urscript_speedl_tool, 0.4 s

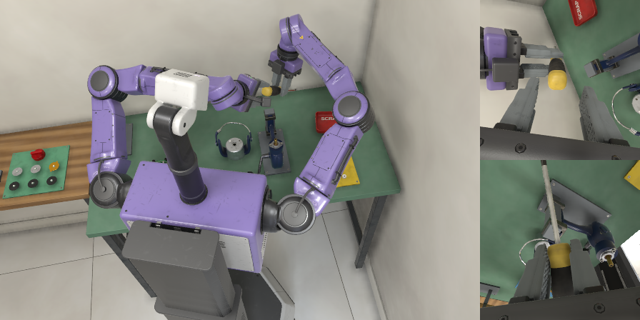R 30 1045 1004, -21 96 -18, 73 3 -68, 26. L -32 959 911, 43 68 60, -45 73 -51, 50. Base. Camera 1281, -8 82 57, 100 9 0

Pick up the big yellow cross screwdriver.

speedl(in_tool([-0.032, 0.007, -0.005, 0.00, -0.08, -0.11]), a=5) # right
rq_move(210) # right
speedl(in_tool([0.000, 0.000, 0.003, 0.01, 0.00, 0.01]), a=5) # left
rq_move(119) # left
set_base([0.000, 0.000, 0.000])
